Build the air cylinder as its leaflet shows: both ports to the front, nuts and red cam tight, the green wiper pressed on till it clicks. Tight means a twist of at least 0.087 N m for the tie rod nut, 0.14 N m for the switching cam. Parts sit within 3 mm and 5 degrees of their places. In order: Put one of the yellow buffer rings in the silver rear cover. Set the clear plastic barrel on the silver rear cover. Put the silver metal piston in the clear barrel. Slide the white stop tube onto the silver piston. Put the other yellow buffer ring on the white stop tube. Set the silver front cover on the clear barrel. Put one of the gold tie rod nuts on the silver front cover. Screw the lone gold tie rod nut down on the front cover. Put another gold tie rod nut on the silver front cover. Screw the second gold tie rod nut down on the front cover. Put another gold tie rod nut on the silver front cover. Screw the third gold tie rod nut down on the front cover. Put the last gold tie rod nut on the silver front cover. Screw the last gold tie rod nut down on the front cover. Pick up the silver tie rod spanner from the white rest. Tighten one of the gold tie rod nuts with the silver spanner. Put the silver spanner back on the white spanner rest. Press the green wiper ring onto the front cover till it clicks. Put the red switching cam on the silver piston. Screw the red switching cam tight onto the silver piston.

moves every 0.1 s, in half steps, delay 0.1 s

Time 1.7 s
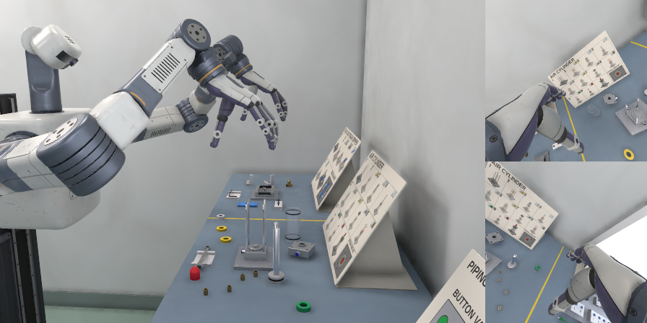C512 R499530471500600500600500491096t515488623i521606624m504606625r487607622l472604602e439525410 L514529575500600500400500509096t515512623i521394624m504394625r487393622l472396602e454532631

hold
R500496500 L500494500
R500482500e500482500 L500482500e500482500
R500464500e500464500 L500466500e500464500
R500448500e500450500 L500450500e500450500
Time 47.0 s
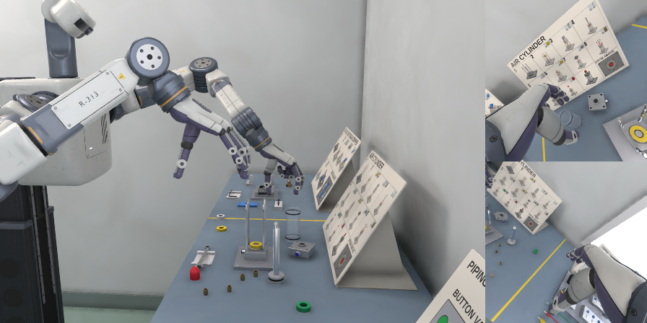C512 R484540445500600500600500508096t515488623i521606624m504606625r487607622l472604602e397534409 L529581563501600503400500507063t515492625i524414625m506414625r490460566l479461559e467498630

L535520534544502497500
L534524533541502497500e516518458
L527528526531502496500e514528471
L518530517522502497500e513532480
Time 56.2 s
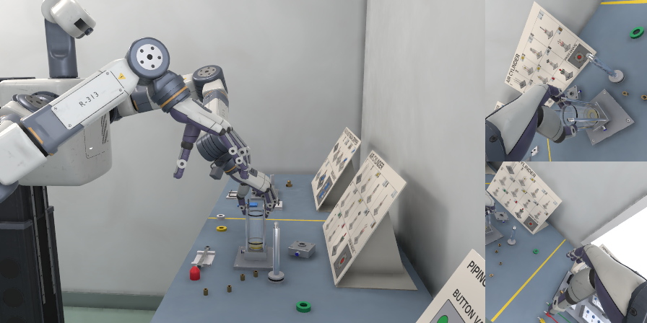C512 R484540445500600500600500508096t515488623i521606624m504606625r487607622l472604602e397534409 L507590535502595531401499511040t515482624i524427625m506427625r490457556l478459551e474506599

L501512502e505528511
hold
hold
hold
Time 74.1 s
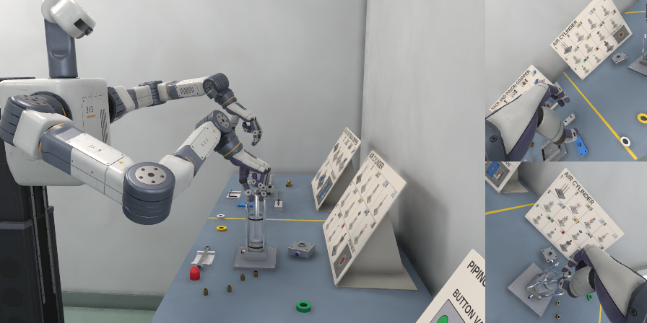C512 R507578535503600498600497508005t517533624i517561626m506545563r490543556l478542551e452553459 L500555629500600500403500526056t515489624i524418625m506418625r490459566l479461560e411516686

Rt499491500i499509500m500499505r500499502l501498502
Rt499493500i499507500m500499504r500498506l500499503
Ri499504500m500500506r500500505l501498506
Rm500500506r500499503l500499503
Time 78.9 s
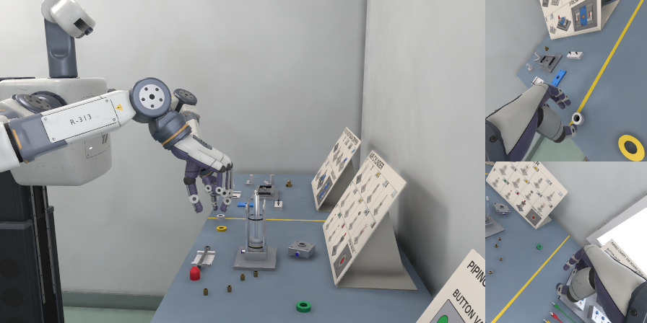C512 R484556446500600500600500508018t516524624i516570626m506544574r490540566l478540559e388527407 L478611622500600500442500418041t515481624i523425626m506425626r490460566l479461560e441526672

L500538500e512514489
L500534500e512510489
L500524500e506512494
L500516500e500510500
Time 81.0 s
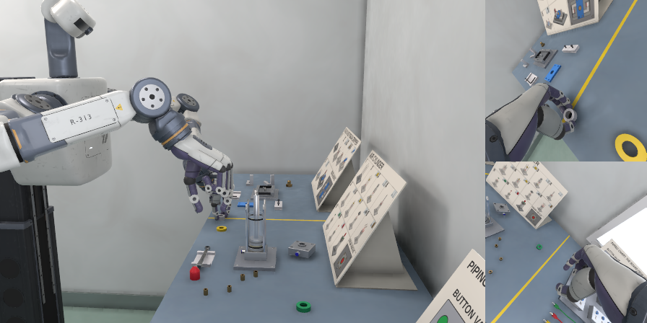C512 R484556446500600500600500508018t516524624i516570626m506544574r490540566l478540559e388527407 L478620622500600500442500418022t515473625i524436626m506437625r491460563l479461557e442531670

L500492500l500500498
L500486500r499500497l500499498
L500478500i499506498r499499498l500499498
L500468500t501492498
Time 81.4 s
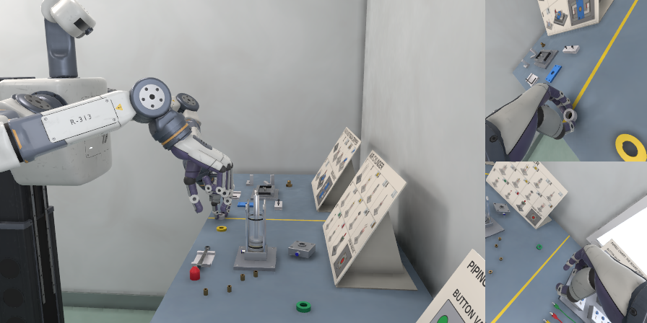C512 R484556446500600500600500508018t516524624i516570626m506544574r490540566l478540559e388527407 L478618622500600500442500418022t515474625i524437626m506437625r490460560l479460555e442530670

L500468500r500499498l500499498
L500474500
Lt502491498r500499499
Lr500499499
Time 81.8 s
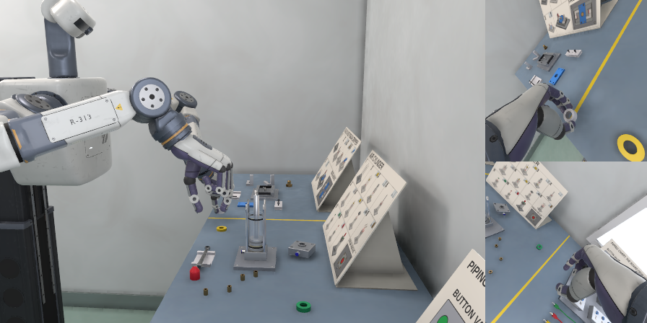C512 R484556446500600500600500508018t516524624i516570626m506544574r490540566l478540559e388527407 L478613622500600500442500418022t515474625i524437626m506437625r490459558l478459553e440528672

hold
Lr500499499
Lm500503499
Ll500500499
Lt501490498
Li499506498l500499499
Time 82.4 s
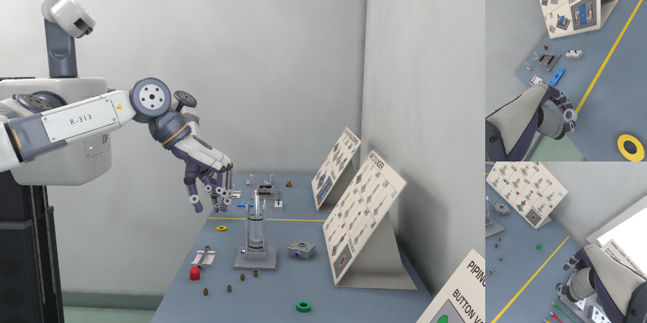C512 R484556446500600500600500508018t516524624i516570626m506544574r490540566l478540559e388527407 L478612622500600500442500418021t515473625i524437626m506437625r490457557l478459552e440528672

Lr500499499
hold
hold
L502492489500504500500
L508486476500508500500
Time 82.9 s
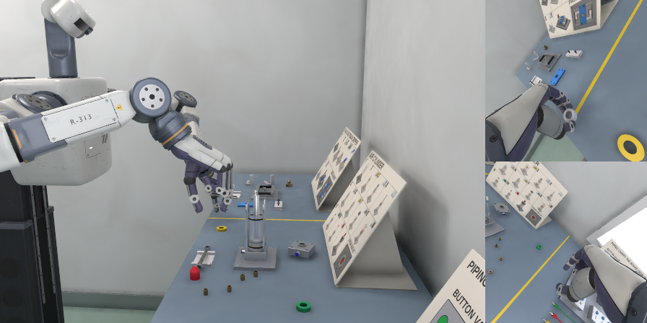C512 R484556446500600500600500508018t516524624i516570626m506544574r490540566l478540559e388527407 L478612622500600500442500418021t515473625i524437626m506437625r490457556l478458551e440528672

L517472450500518500500
L526460430500524500500e543484467
L531448410500532500500e553474457
L533442401500536500500e555474449
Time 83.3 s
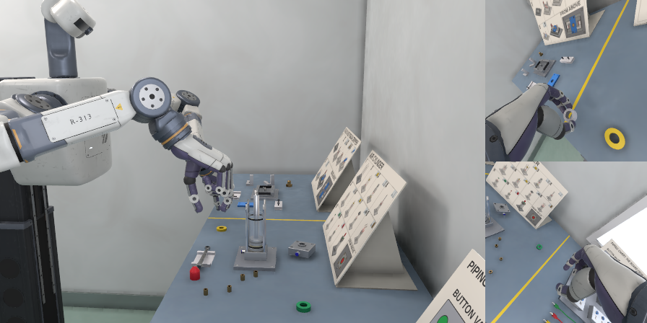C512 R484556446500600500600500508018t516524624i516570626m506544574r490540566l478540559e388528407 L482607612500600500433500426021t515473625i524437626m506437625r490457556l478458551e448525666

L534438396497538499500e553470446
L534440396497538499500
L535440397499536498500
L536440395500538500500
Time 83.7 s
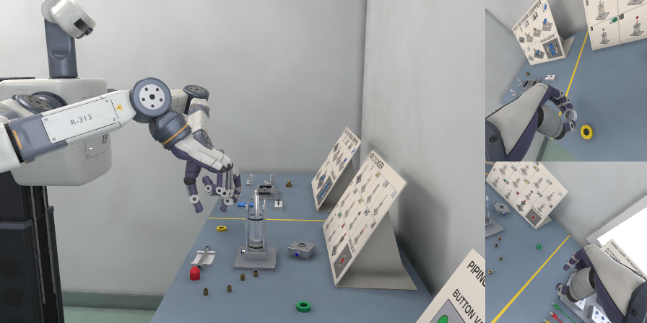C512 R484556446500600500600500508018t516524624i516570626m506544574r490540566l478540559e388527407 L488595592500600499417500445021t515473625i524437626m506437625r490457556l478458551e458520655

L536440395500538500500e541462439
L536440395498538501500
L536438395499538498500
L535440397497536499500
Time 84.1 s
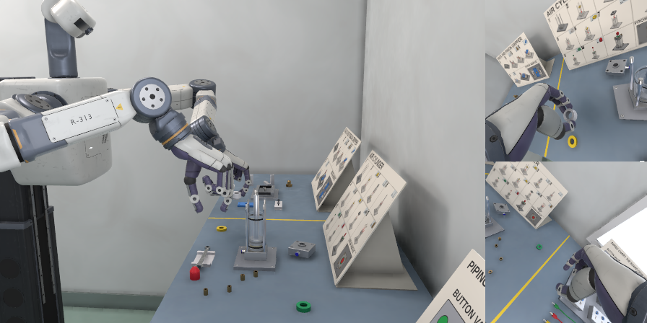C512 R484556446500600500600500508018t516524624i516570626m506544574r490540566l478540559e388527407 L494585574500600499407500464021t515473625i524437626m506437625r490457556l478458551e463515646

L537438396497538499500e524468438
L535440397498536501500e521466438
L535440397499538498500e519468435
L533446401499536498500e517476438
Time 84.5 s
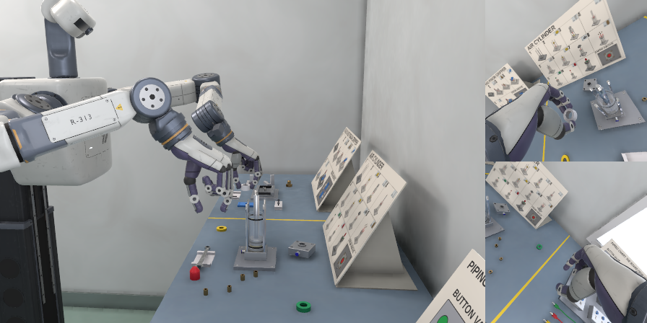C512 R484556446500600500600500508018t516524624i516570626m506544574r490540566l478540559e388527407 L501573555500600498401499488021t515473625i524437626m506437625r490457556l478458551e468509634

L528460419499530498500
L521480438499522498500
L513498465497512499500
L506508484497506499500
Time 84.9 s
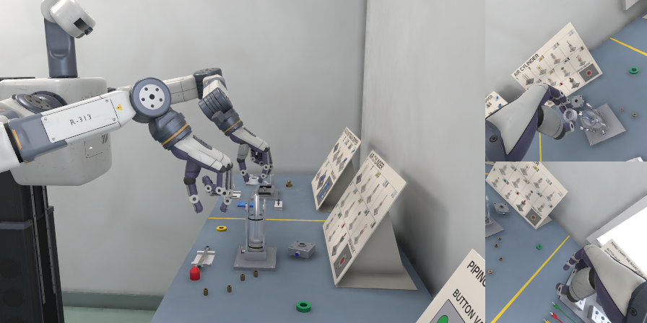C512 R484556446500600500600500508018t516524624i516570626m506544574r490540566l478540559e388527407 L507566537500600498400500509021t515473625i524437626m506437625r490457556l478458551e472506623

hold
L500504500
hold
hold
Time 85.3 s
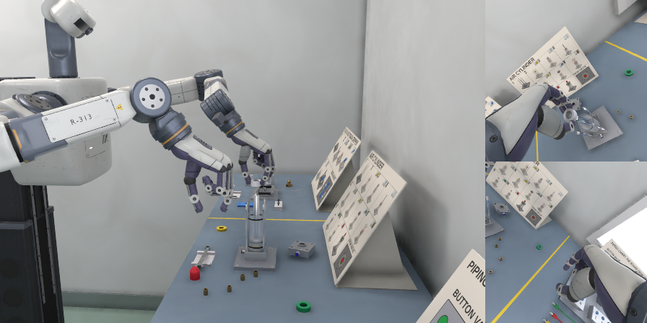C512 R484556446500600500600500508018t516524624i516570626m506544574r490540566l478540559e388527407 L507567536500600497401500511021t515473625i524437626m506437625r490457556l478458551e472507623

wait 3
L500502500
L500506500501500502500
L500514500
L500520500503500501500
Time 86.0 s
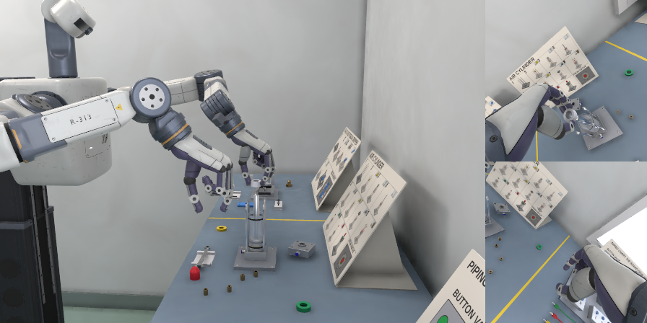C512 R484556446500600500600500508018t516524624i516570626m506544574r490540566l478540559e388527407 L507567536499600498401500511021t515473625i524437626m506437625r490457556l478458551e472507623

L500526500
L500528500
L500534500
L500538500e502512496
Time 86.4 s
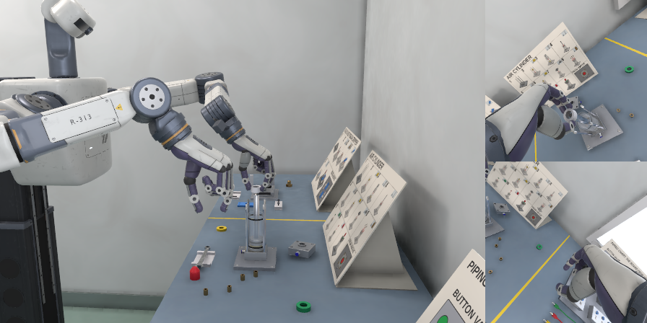C512 R484556446500600500600500508018t516524624i516570626m506544574r490540566l478540559e388527407 L507571536499600499401500511021t515473625i524437626m506437625r490457556l478458551e472509622

L500544500e503516493
L500546500
L500546500
L499542503
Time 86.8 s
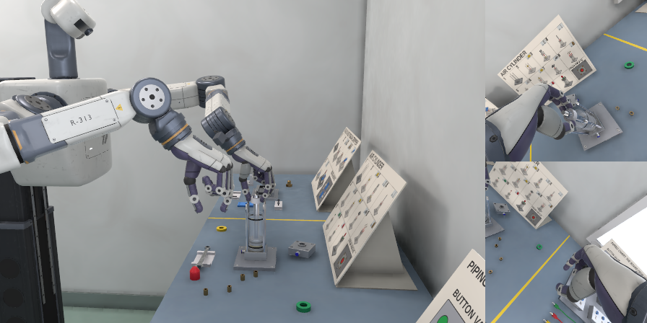C512 R484556446500600500600500508018t516524624i516570626m506544574r490540566l478540559e388528407 L507579536499600499401500511021t515473625i524437626m506437625r490457556l478458551e473513621

L500530500
L500518500
hold
L500502500
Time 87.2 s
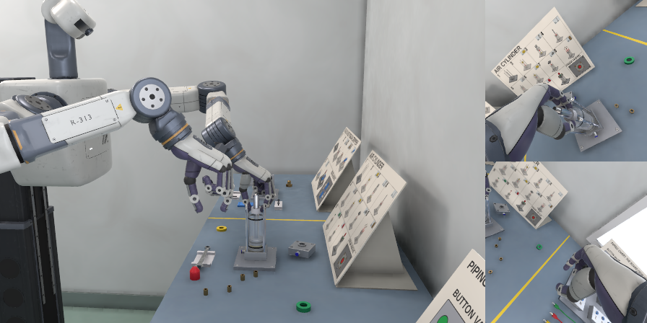C512 R484556446500600500600500508018t516524624i516570626m506544574r490540566l478540559e388528407 L507586536499600499401500511021t515473625i524437626m506437625r490457556l478458551e473517621

hold
hold
Lt501495499i499503499m500501500
Lt501500500i500501500m500501500
Lt500502500i500498500m500498500
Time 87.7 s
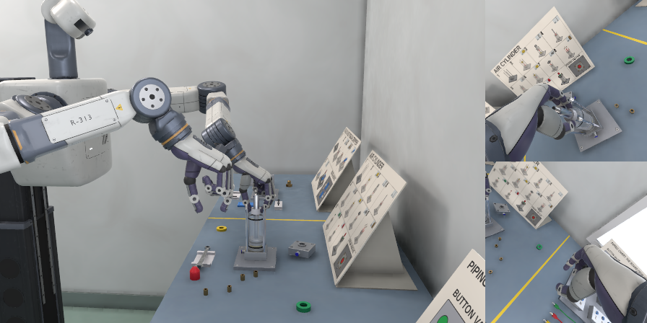C512 R484556446500600500600500508018t516524624i516570626m506544574r490540566l478540559e388528407 L507586536499600499401500511022t515473625i524436626m506437625r490457556l478458551e473517621

Lt500504500i500496500m500496500
Lt500506500i500492500m500492500r500501502l500501501
Lt500503500i500494500r500502506l501502505
Li500497500r500501504l500501503
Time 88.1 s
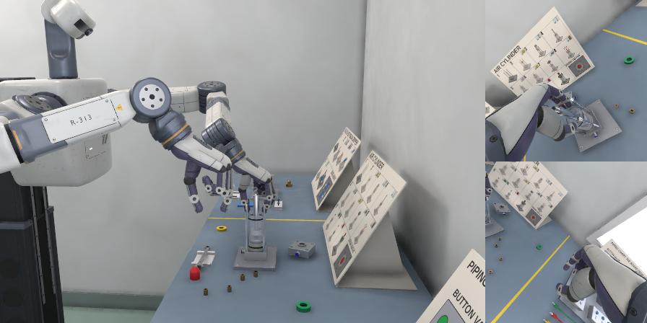C512 R484556446500600500600500508018t516524624i516570626m506544574r490540566l478540559e388528407 L507586536499600499401500511035t515479625i524429626m506430625r490458559l478459553e473517621

Lt500499500r500503504l501502503
L500498500r500501504l501502503
L500496500r500501505
L500486500r500500502
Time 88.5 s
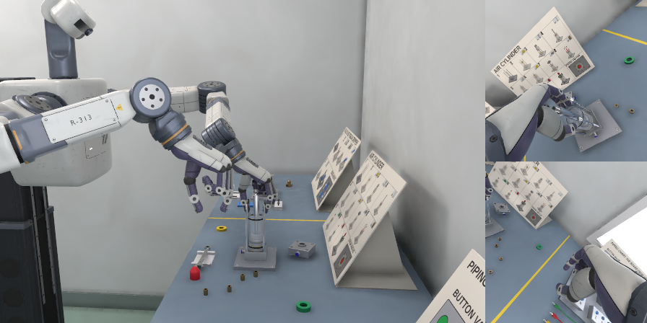C512 R484556446500600500600500508018t516524624i516570626m506544574r490540566l478540559e388528407 L507586536499600499401500511035t515478625i524428626m506429625r490460564l479461557e473517621

L500472500r500500502l500500501
L500454500l500500501
L500438500e495460503
L500430500l500499501
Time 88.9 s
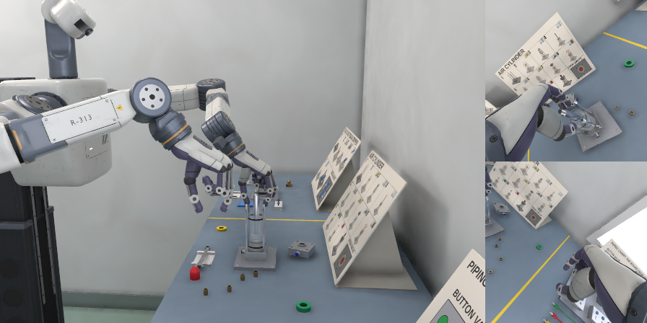C512 R484556446500600500600500508018t516524624i516570626m506544574r490540566l478540559e388528407 L507578536499600499401500511035t515478625i524428626m506429625r490460566l479462558e473513621

L500426500
L500436500
L500454500
L500474500
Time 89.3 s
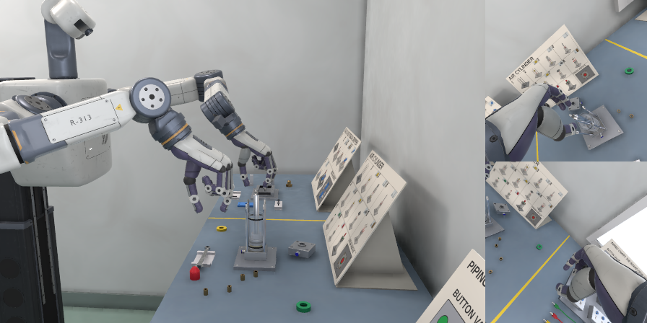C512 R484556446500600500600500508018t516524624i516570626m506544574r490540566l478540559e388528407 L507566536500600499401500511035t515478625i524428626m506429625r490460566l479461559e472506622

hold
hold
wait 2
Lt499503501i499495501m500504498
Lt499513502i497484502m499517486
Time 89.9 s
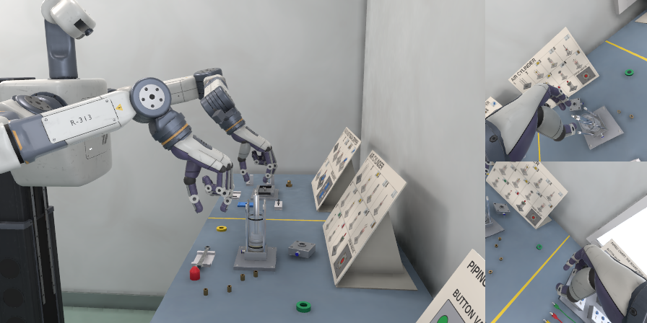C512 R484556446500600500600500508018t516524624i516570626m506544574r490540566l478540559e388528407 L507565536499600499401500511036t515479625i524427626m506430625r490460566l479461559e471505622

Lt500525500i496474500m499526468
Lt501528497i495474497m500521459
Lt500520496i494483496m501509470
Lm501500484
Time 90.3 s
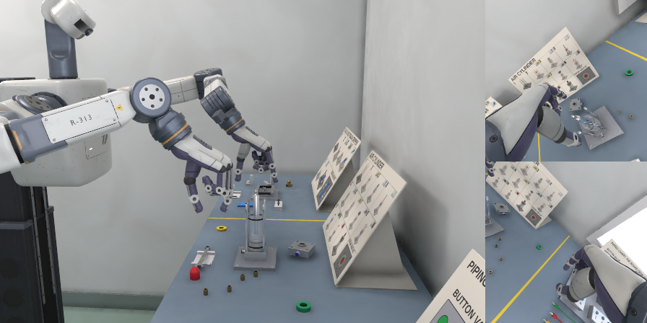C512 R484556446500600500600500508018t516524624i516570626m506544574r490540566l478540559e388528407 L507565536499600499401500511067t515508624i518396625m506457582r490460566l479461559e471506622

Lt500504499m501500493
Lm500500496
hold
hold
L496506508498504501500t500494502i500503501
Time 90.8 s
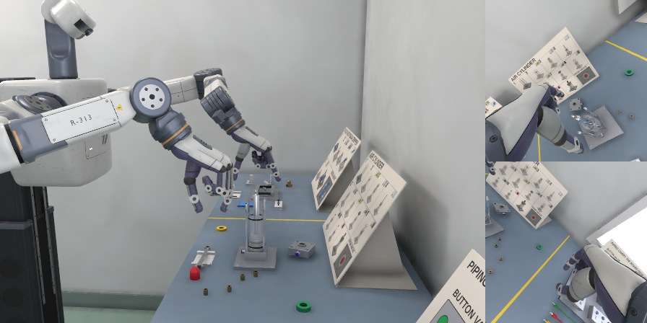C512 R484556446500600500600500508018t516524624i516570626m506544574r490540566l478540559e388528407 L507565536499600499401500511072t515512623i515394624m506456574r490460566l479461559e471506622

L492514520498508501500t500484501i500511502
L483530540497518502500t500484499i500511501
L474544558496528501500t500489496i500513496e477526585
L466556575494536502500t500492491i500511490e464532608
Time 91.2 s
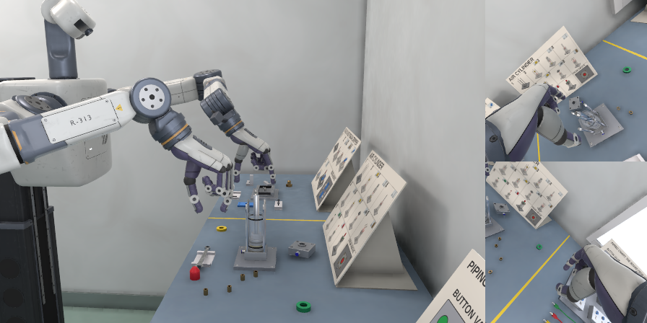C512 R484556445500600500600500508018t516524624i516570626m506544574r490540566l478540559e388528407 L506567539499600498401499516052t515498624i515405626m506456574r490460566l479461559e471507627

L463560582491540501500t501489484i501514483e450536617
L461564586491542504500t501490487i501510487e441540614
L460566584491542504500t499493497i500506499m500500499r500500499e433538609
L462564583493542504500t500498497i500501498m501500500
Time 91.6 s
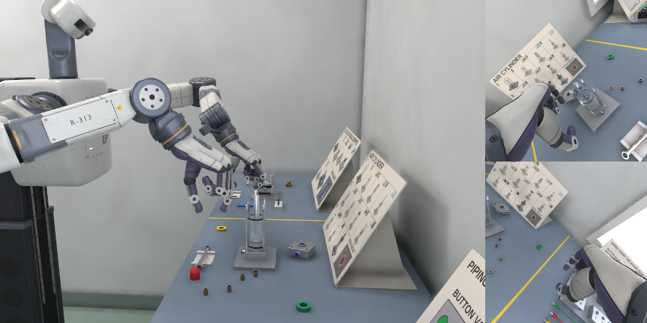C512 R484556446500600500600500508018t516524624i516570626m506544574r490540566l478540559e388528407 L499578554497600494408499540030t516485609i516423609m506456574r490460566l479461559e462514648

L463566585493542504500t500495499i501506497m500500499r500500499l500500499
L463564585493542504500t501486496i502514492m500500497r500500497l500500498
L463566585492544506500t500501499i500498500m500500501r500500501l500500501
L463564582493542507500
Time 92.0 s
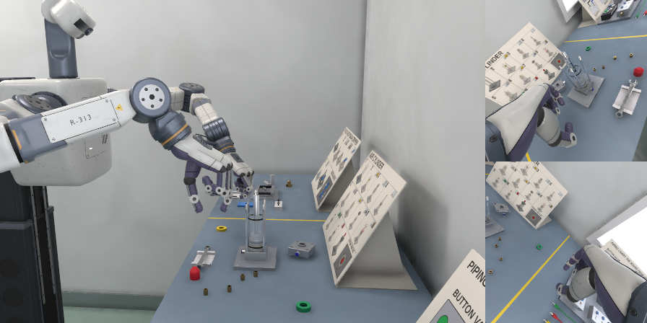C512 R484556446500600500600500508018t516524624i516570626m506544574r490540566l478540559e388527407 L491591570492599491423499564018t516477607i517431606m506456573r490460565l478461558e449520665

L466564583494542506500m500500502
L464564579496540505500
L466564575496540505500
L472560559496532505500
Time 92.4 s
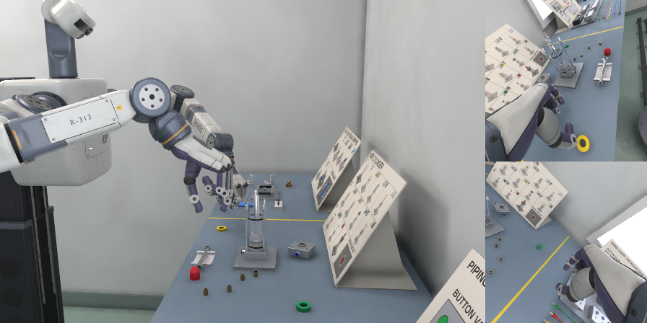C512 R484556446500600500600500508018t516524624i516570626m506544574r490540566l478540559e388527407 L484603586485598490443500582027t516482607i517424608m506456575r490460566l478461560e438523674

L482552541498522504500
L490540521499512503500
L497526507
L500512500500502500500
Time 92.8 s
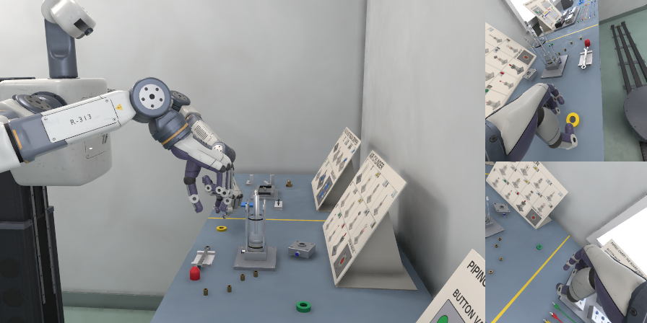C512 R484556446500600500600500508018t516524624i516570626m506544574r490540566l478540559e388528407 L480614595480598491457500590027t516482607i517424608m506456575r490460566l478461560e434529676

hold
hold
hold
hold
hold
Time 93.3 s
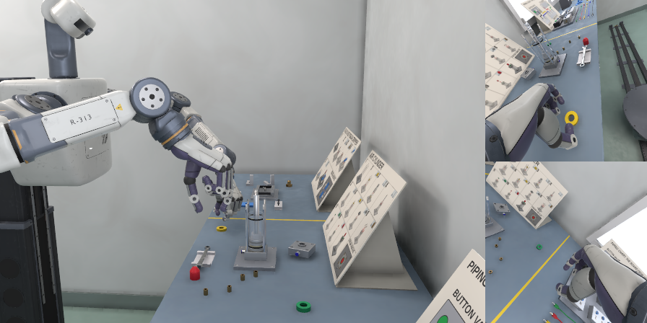C512 R484556446500600500600500508018t516524624i516570626m506544574r490540566l478540559e388528407 L480615595481598491458500591027t516482607i517424608m506456575r490460566l478461560e434529676

hold
L500506500
L502512499
L502522499e513502491
L503530498502500499500e513506491
L504534499e512508492
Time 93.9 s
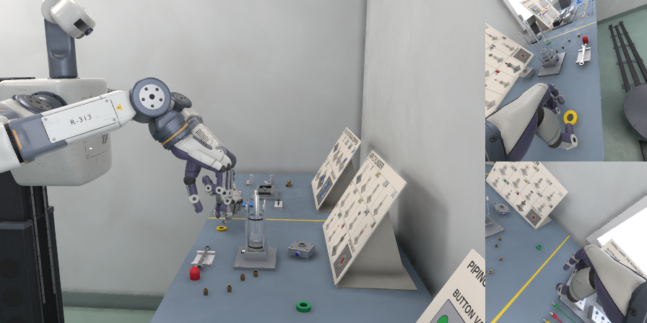C512 R484556446500600500600500508018t516524624i516570626m506544574r490540566l478540559e388528407 L480617595480598491458500591027t516482607i517424608m506456575r490460566l478461560e435529675

L502534499
L500528500
L500524500
L500516500
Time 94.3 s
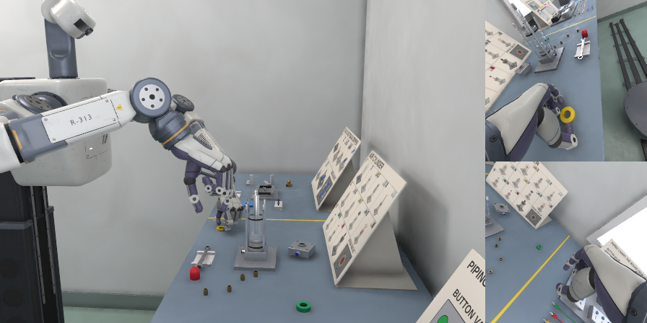C512 R484556446500600500600500508018t516524624i516570626m506544574r490540566l478540559e388528407 L480624594481598492458499591027t516482607i517424608m506456575r490460566l478461560e437532673

L500510500
hold
Li499500500
Lt501495500i500505500
hold
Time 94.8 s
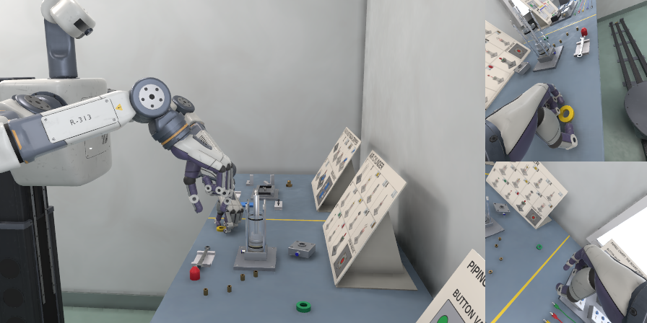C512 R484556446500600500600500508018t516524624i516570626m506544574r490540566l478540559e388528407 L480625594481598492458500591027t516482606i516424608m506456575r490460566l478461560e438533673

R500500500 Li501505500
L500500500i501505500
L500498500t500499500i501505500
L500494500t500502500i499500500
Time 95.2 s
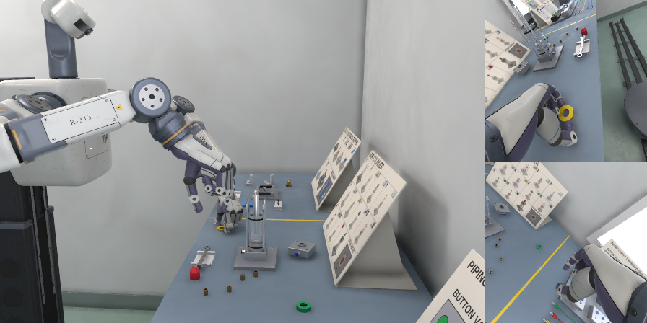C512 R484556446500600500600500508018t516524624i516570626m506544574r490540566l478540559e388528407 L480625594481598492458499591019t517477606i517431608m506456575r490460566l478461560e438533673

L501490502t500501499i500501499m500500499r500500499l500500499
L500482500t499498499i500502499m500500497r500500497l501500497
L500478500t500496499i501505499
L500474500m500500497r500500497l501500497
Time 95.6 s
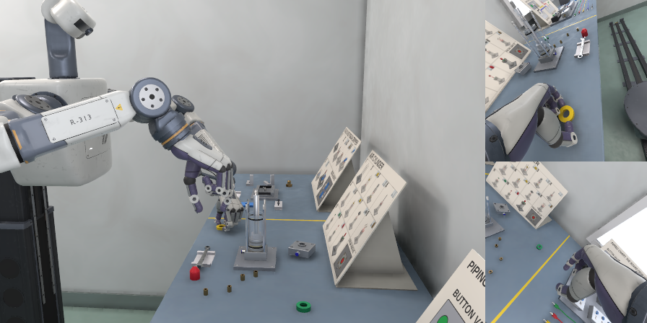C512 R484556446500600500600500508018t516524624i516570626m506544574r490540566l478540559e388528407 L480623594481598492458499591019t517478606i517432607m506456572r490460564l479461558e437532674

L500476500i501505499m500500497r500500497
L500480500m500500497r500500497l500500498
L500484500t500497499m500500497r500500497l500500498
Lm500500497r500500497l500499498
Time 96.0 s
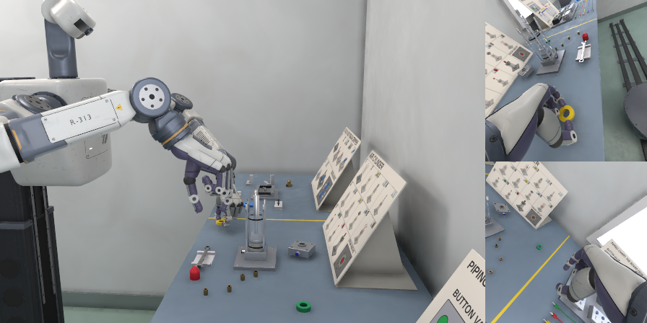C512 R484556446500600500600500508018t516524624i516570626m506544574r490540566l478540559e388528407 L480619595481598492458499591017t517476606i517432608m506456569r491460561l479461555e436530675

hold
Lm500500497r499499499l500499499
hold
hold
Lt499498499m500499500r500499499l500499499
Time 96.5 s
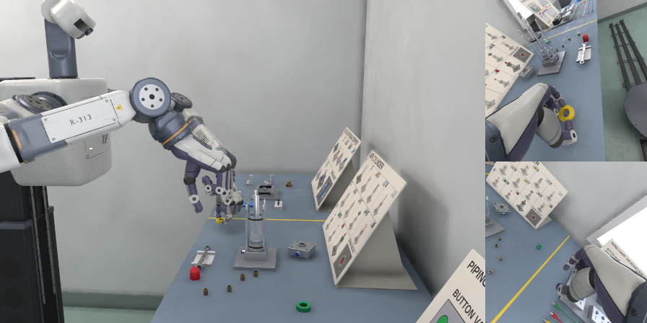C512 R484556446500600500600500508018t516524624i516570626m506544574r490540566l478540559e388528407 L480618595481598492458499591017t518476607i517432608m506456565r490459559l478459553e435530675

hold
hold
L500488500
L500470500
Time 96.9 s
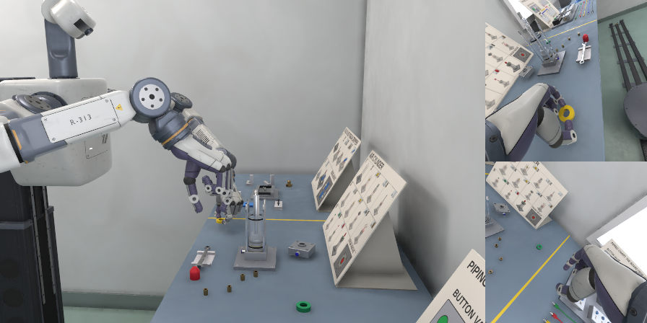C512 R484556446500600500600500508018t516524624i516570626m506544574r490540566l478540559e388528407 L480617595481598492458499591017t517476607i517432608m506455565r490459558l478458552e435530675

L502438499e486470512
L501414497500502500500e483462514
L506400484500506500500
L512402468500510500500
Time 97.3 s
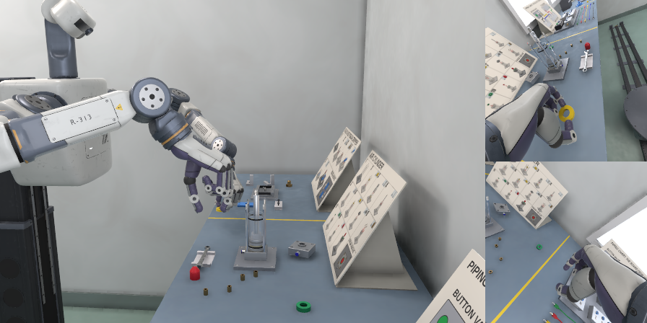C512 R483556446500600500600500508018t516524624i516570626m506544574r490540566l478540559e388528407 L481603594481598492459500591017t517476607i517432608m506455565r490459558l478458552e433524677

L527414439498516501500
L537430418499520503500
L545442398499526503500e596480427
L549448393500528500500e595482418
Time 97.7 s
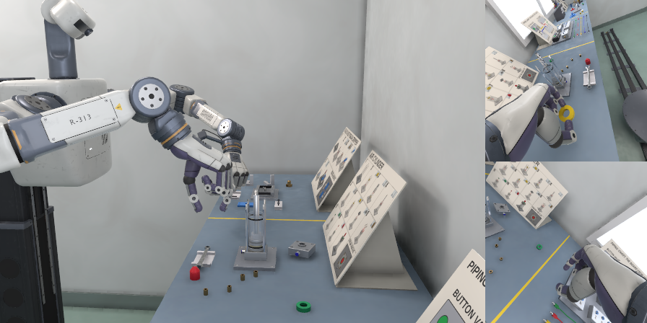C512 R484556446500600500600500508018t516524624i516570626m506544574r490540566l478540559e388528407 L486590582480598494468500595017t517476607i517432608m506455565r490459558l478458552e440521673

L549448389500530500500e592480408
L547450390500528500500e585486400
L549448389500528500500e580490392
L550452390499528498500e569492390
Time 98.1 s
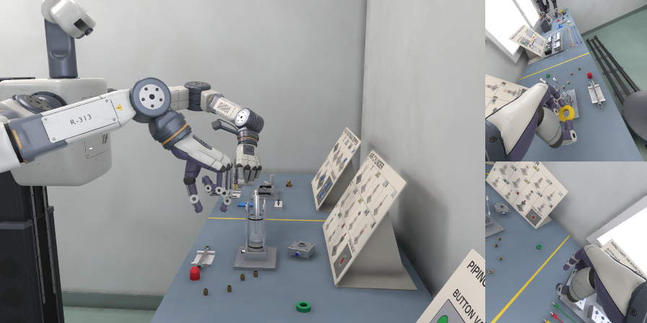C512 R484556446500600500600500508018t516524624i516570626m506544574r490540566l478540559e388528407 L495580562479598498487499599017t517476607i517432608m506455565r490459558l478458552e457517655

L547452394499528498500e563494381
L544458399499526498500e551496385
L536470416498522501500e540500394
L526488437500516500500
